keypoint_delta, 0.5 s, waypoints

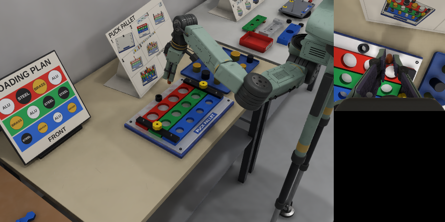R 23 880 1227, -21 97 8, 35 -1 94, 14. Base. Camera 985, 1 66 75, 100 -1 0

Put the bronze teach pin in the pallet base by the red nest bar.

R460509438503500513492500486 B500500500
